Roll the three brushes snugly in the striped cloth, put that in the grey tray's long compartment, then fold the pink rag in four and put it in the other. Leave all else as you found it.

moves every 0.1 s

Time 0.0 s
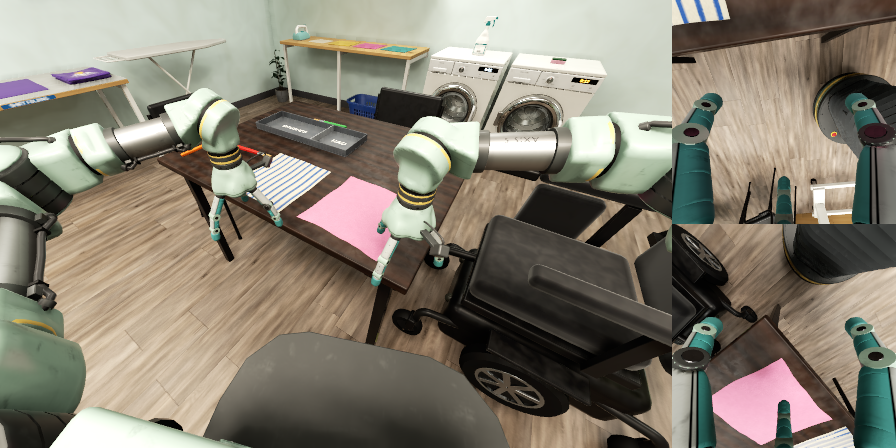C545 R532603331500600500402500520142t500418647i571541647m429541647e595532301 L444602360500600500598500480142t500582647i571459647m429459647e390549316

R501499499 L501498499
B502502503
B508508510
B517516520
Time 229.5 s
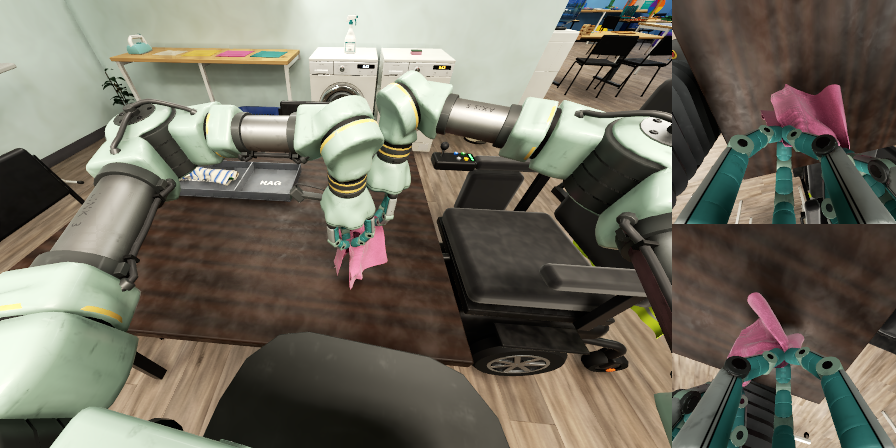C545 R522593352492600500596508472003t500492647i507504647m490505647e582537307 L504594335504599513477488596001t500504647i505495647m488493648e433541334

R511495500504533501500 L494496522504533502500
R510496499503533501500 L495495523504533502500
R509495499503533502500 L496495524503533502500
R507496498503533502500 L497494525504532502500
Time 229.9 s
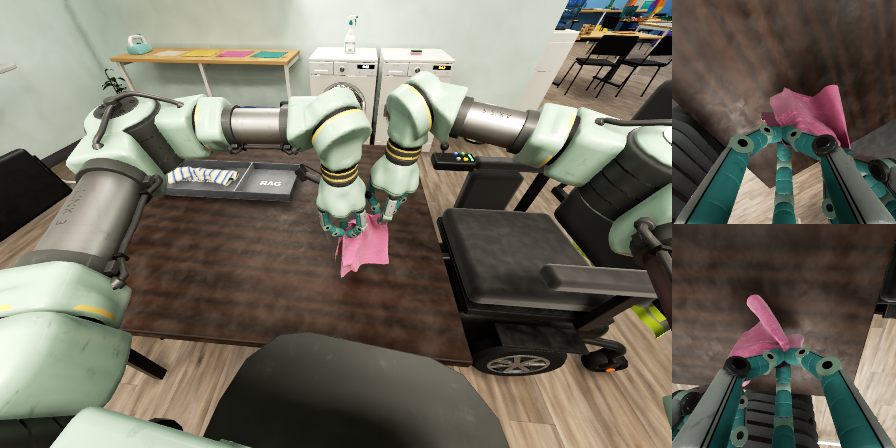C545 R525593352491599507579511440003t500492647i507504647m490505647e587538306 L503593343507599515512484598001t500504647i505495647m488493648e429538333

R506496498504533502500 L499494525504533503500
R505496497504533502500 L500494525504533503500
R503496497504532502500 L501494525504532503500
R502496497503529502500 L502494523503529502500
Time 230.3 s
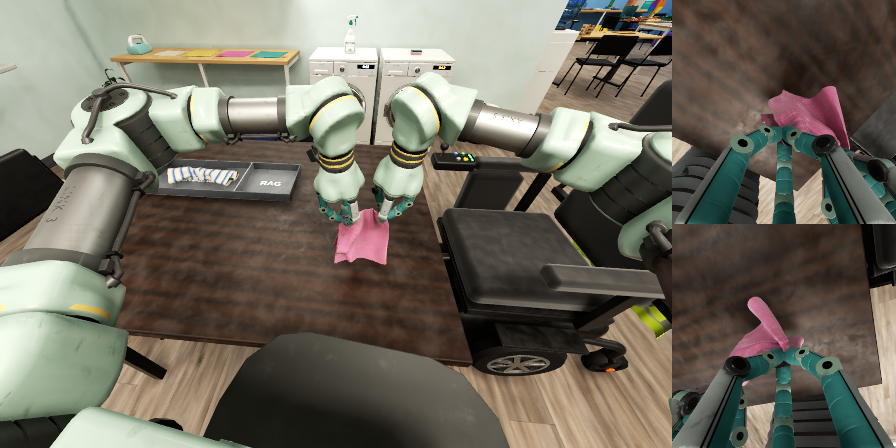C545 R527592352493599514553516416003t500492647i507504647m490505647e589539305 L503591351509598516547482587001t500504647i505495647m488493648e428536332

R501497498502525501500 L502495519503525501500
R501497498501517501500 L502496512502517501500
hold
hold
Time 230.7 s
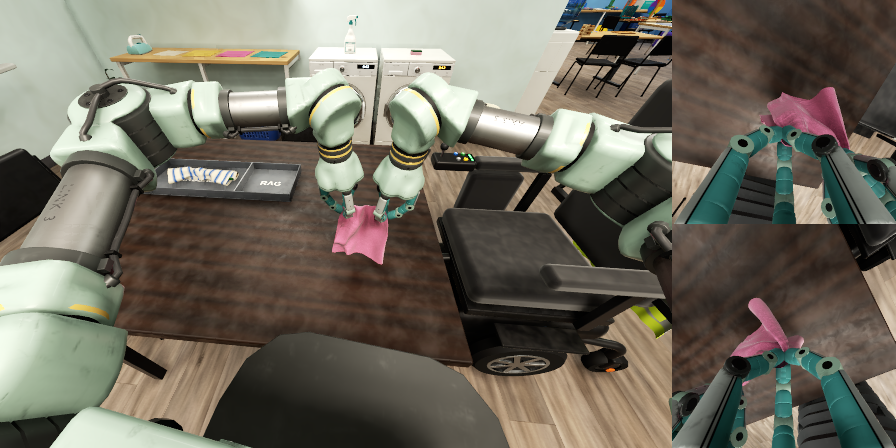C545 R527591352495598517533518407003t500492647i507504647m490505647e590539305 L503591356512598516565481574001t500504647i504495647m488494648e428535332

hold
L500499499
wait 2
R501508504507500499500 L501508504506500499500
R502517508514500497500 L502517509512501498500
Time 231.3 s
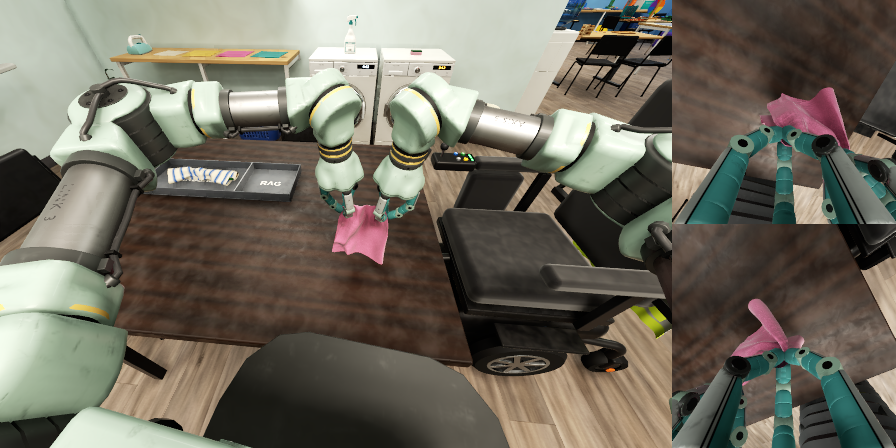C545 R527591352495598518532519407003t500492647i507504647m490505647e590540305 L503591357512598517565480573001t500504647i504495647m488494648e428535332

R503526513520500496500 L503527514519501496500
R503530514522500496500 L503531515522500495500
R502532510521500496500e506528500 L503533510521500495500
R500533503518500497500 L502532503518500496500
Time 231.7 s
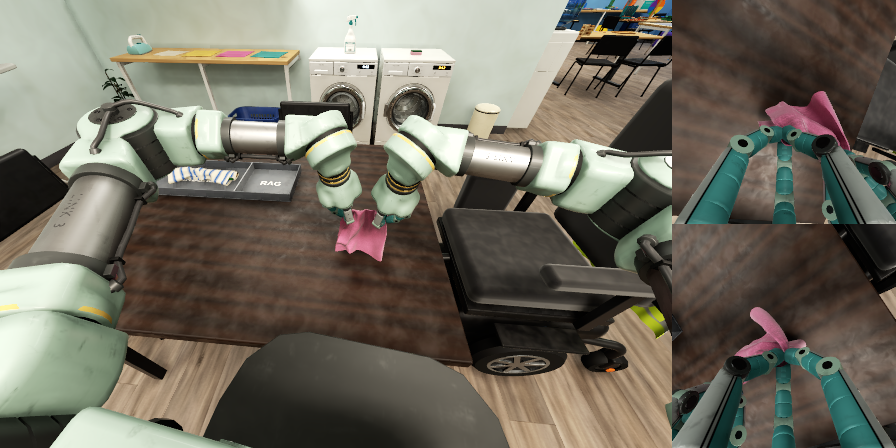C545 R528600357500592539533537413003t500492647i507504647m490505647e592546304 L504600362516591537564462566001t500504647i504495647m488494648e425542332

R498532491511500498500 L499532491510500498500
R496531480503500500500 L497531480503500499500
R494531471498500501500 L495531471497500500500
R494530466495500501500 L494530467495500501500
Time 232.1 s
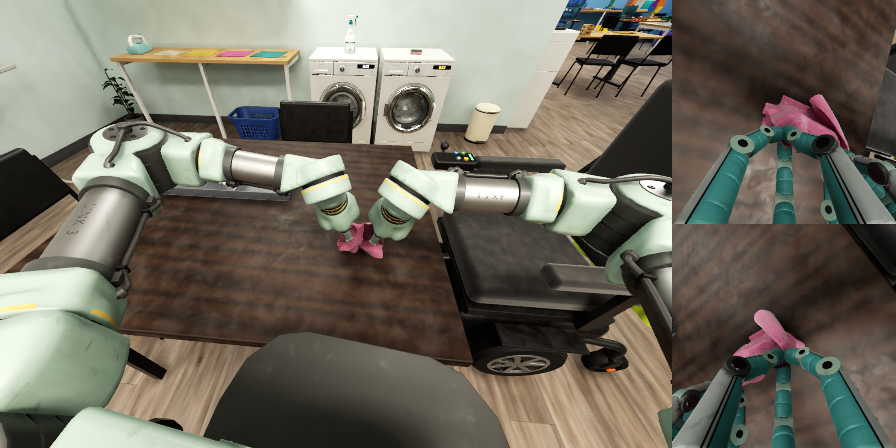C545 R528610353501588547533544416003t500492647i507504647m490505647e594553304 L504610358518588544564456563001t500504647i504495647m488494648e424548333

R493528463493500501500 L492528464494500502500
R493525462492500501500 L492525462493500502500
R492522460491500502500 L492522459491500502500
R492519459491500502500 L492519458490500502500
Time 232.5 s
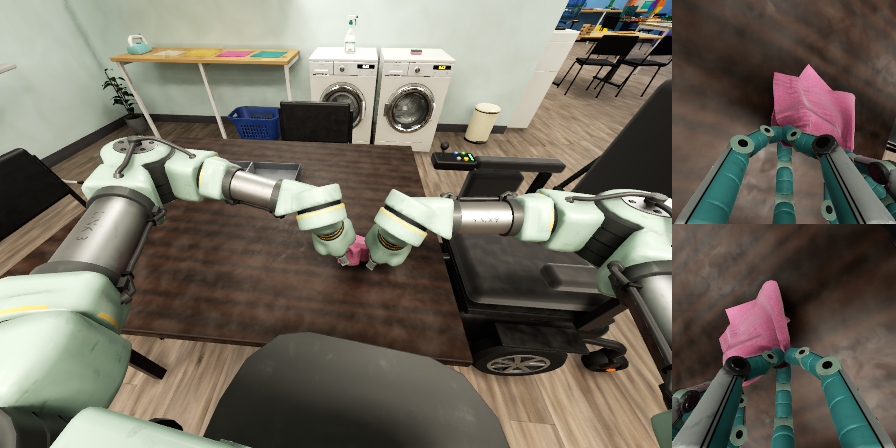C545 R525619342500592540533537413003t500492647i507504647m490505647e594558304 L501619347516591537564462566001t500504647i504495647m488494648e423553333

R491517458490500502500 L492518458490500502500
R492516459490500502500 L492516459490500502500
R492514461489500502500 L492515461489500502500
R493513464489500502500 L493513464489500503500
